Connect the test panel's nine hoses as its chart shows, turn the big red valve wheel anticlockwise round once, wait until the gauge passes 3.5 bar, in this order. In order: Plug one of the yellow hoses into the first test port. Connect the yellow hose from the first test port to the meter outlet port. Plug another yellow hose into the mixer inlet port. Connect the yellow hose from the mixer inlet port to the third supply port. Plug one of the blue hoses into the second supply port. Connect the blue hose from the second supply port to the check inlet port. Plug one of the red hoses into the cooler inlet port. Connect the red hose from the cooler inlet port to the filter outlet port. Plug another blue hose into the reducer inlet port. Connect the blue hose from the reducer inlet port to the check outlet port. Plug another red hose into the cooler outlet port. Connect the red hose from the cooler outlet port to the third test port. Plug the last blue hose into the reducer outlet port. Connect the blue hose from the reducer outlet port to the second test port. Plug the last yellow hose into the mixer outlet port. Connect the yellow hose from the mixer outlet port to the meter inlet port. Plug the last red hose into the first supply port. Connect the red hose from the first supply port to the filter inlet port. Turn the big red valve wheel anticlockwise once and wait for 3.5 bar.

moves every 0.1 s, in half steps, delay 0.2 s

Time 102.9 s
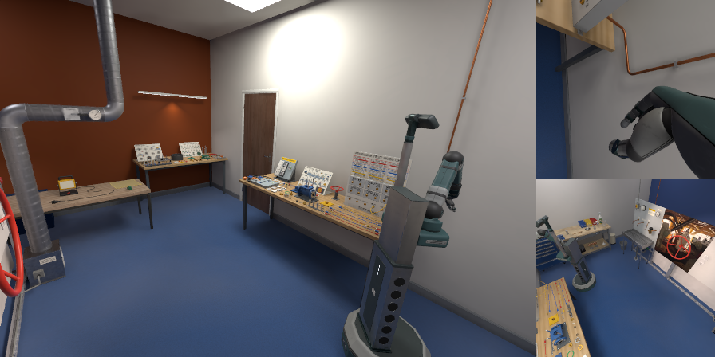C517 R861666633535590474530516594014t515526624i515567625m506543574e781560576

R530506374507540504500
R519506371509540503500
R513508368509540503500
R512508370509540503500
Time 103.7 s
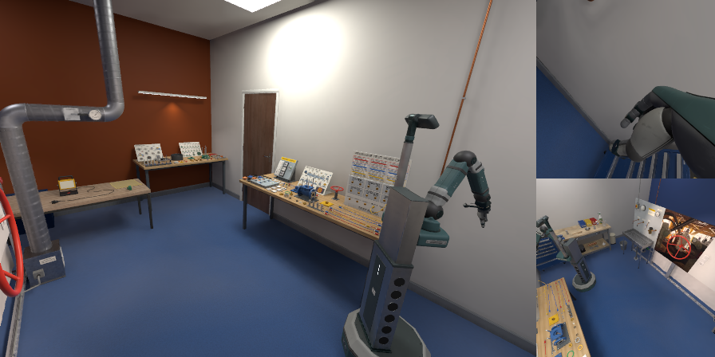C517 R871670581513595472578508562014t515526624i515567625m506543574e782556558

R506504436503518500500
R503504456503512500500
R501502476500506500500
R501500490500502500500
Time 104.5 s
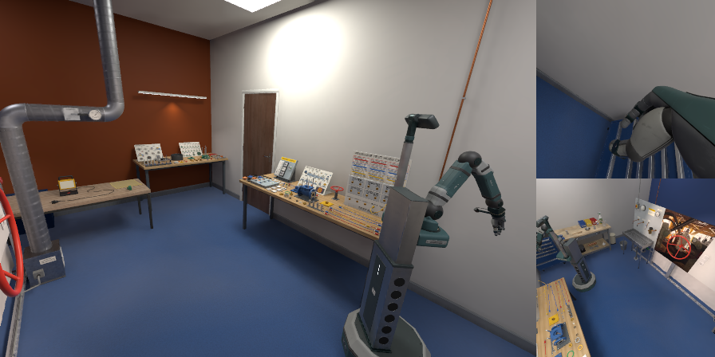C517 R872671561505597475590506543014t515526624i515567625m506543574e783556552

R500478500e500480500
R500466500e500466500
R500456500e497458500
R500448500e494456500
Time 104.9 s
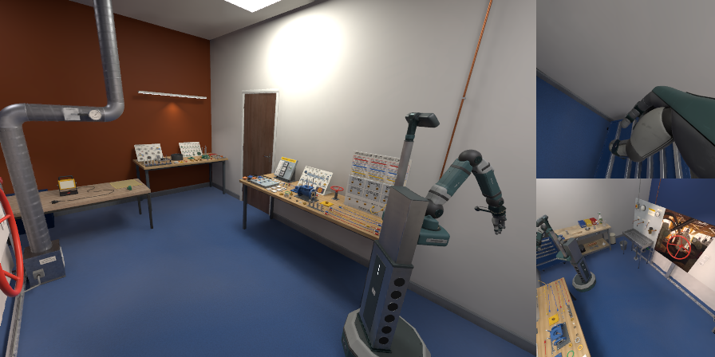C517 R872668560505597475590506543014t515526624i515567625m506543574e782554552

R500450500e494456500
R500458500e499458499
R500462500e500460500
R500462500e500460500
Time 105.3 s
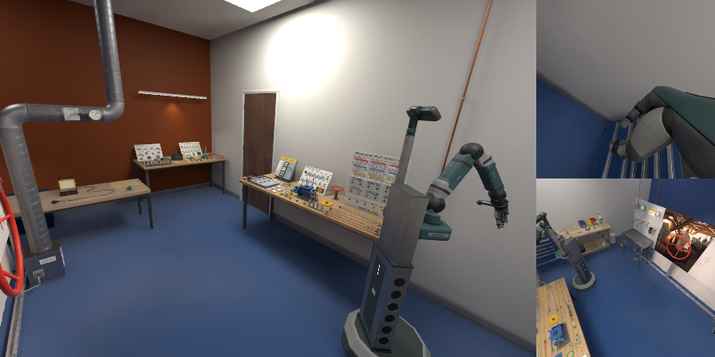C517 R872657560505597475590506543014t515526624i515567625m506543574e781544552

R500462500e500460500
R500460500e500460500
R500460500e500460500
R500460500e500460500
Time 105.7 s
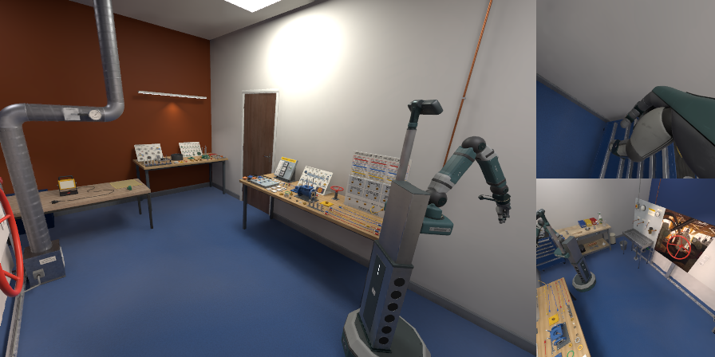C517 R872649560505597475590506543014t515526624i515567625m506543574e781536552

R499464499e503462500
R501472499e508464500
R501486499e508478500
hold
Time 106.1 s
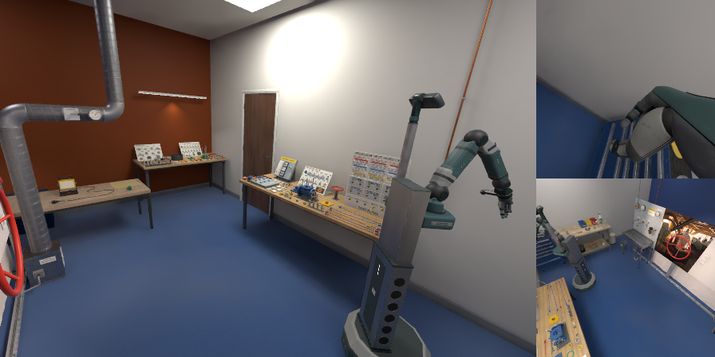C517 R872640560505597475590506543014t515526624i515567625m506543574e782525552

hold
hold
hold
hold
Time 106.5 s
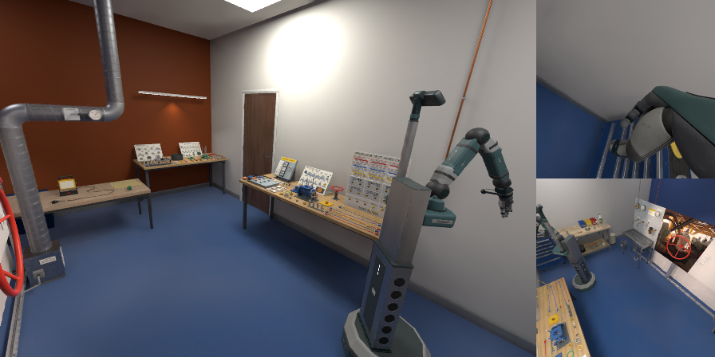C517 R872640560505597475590506543014t515526624i515567625m506543574e783524552

B498500498
B493500493
B487500486
B481500479
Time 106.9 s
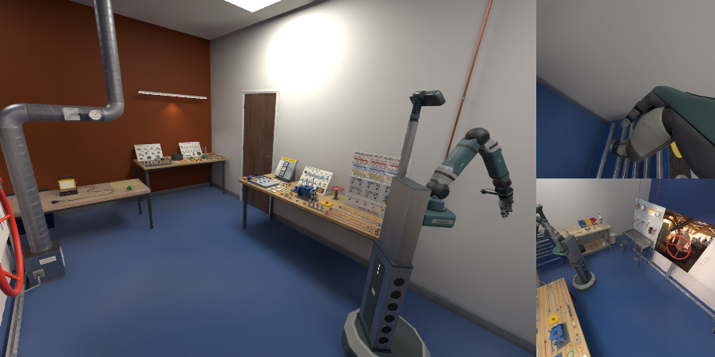C517 R872640560505597475590506542014t515526624i515567625m506543574e782524552

B475501472
B469501465
B463501461
R497498500 B458502455
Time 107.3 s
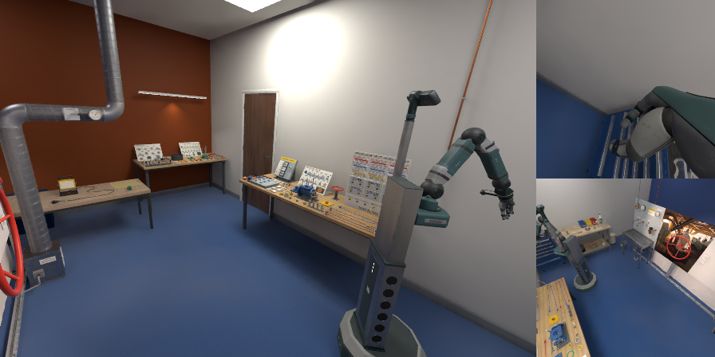C517 R863640550503597475593506535014t515526624i515567625m506543574e774524549

R496498499 B453502449
B449503445
B444503440
B440504436
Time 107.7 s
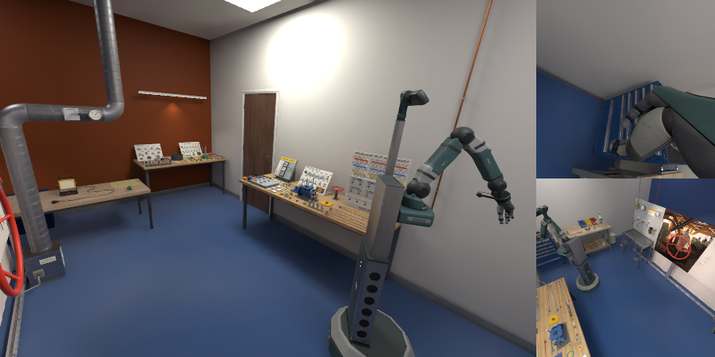C517 R839640531499597474598506520014t515526624i515567625m506543574e750524545

B437504433
B435504430
R500500500 B432505427
B430505424
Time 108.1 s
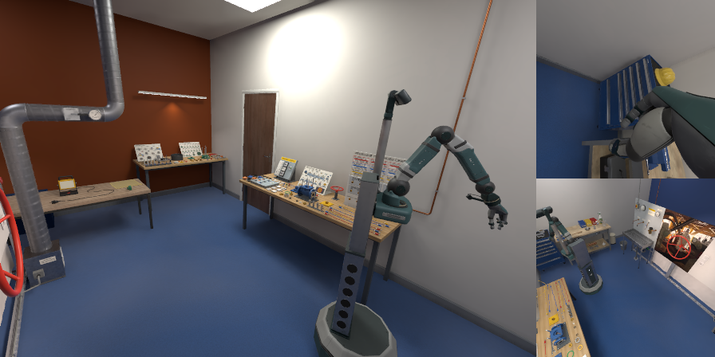C517 R811640516494597475600506502014t515526624i515567625m506543574e729524545

B428505424
B428505423
R500500500 B427506421
B427506421
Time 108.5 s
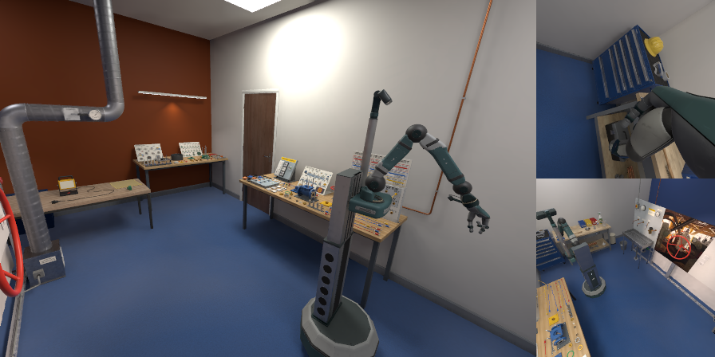C517 R770640503489597477597506479014t515526624i515567625m506543574e698524550

B429506425
R500498500500500500500 B430505426
B432505428
B434505429
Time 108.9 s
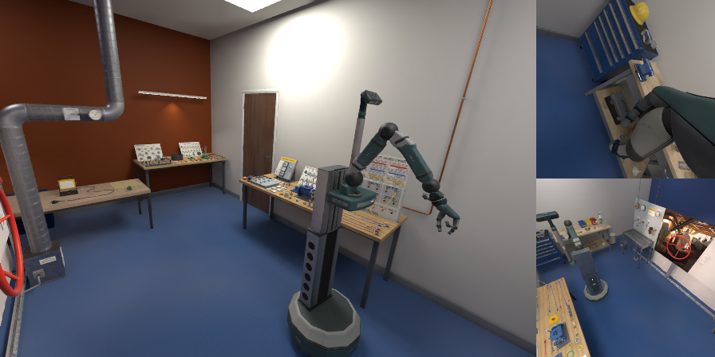C517 R726640501483597480589506456014t515526624i515567625m506543574e668524564

B436505432
B440504437
R503502500 B443504441
B448504445
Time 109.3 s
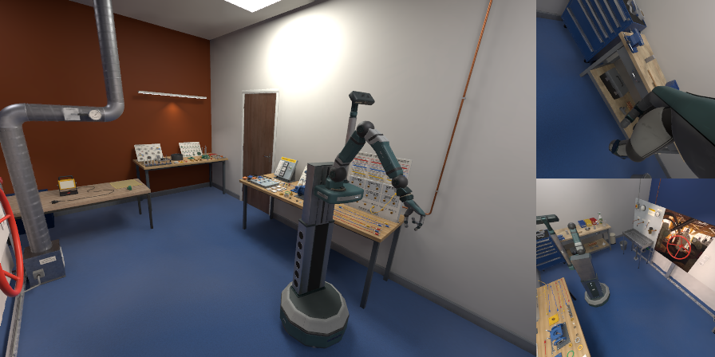C517 R687639508480597484578506437014t515526624i515567625m506543574e644524582

B452503450
B457503456
B463502461
R501500499 B468502469
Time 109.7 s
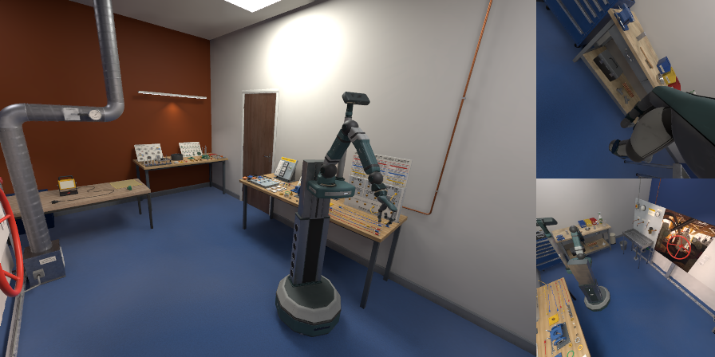C517 R659640519477597488566506425014t515526624i515567625m506543574e628524601

B474502476
B479501482
R501500499 B485501488
B492501494
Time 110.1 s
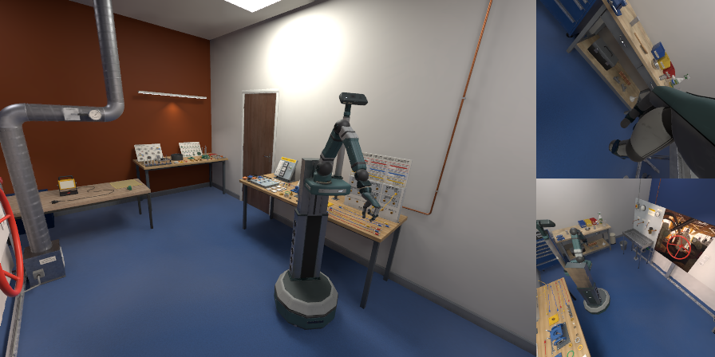C517 R643639528476597491558506418014t515526624i515567625m506543574e619524613

hold
R500502497 B501501503
B502501508
B502501514
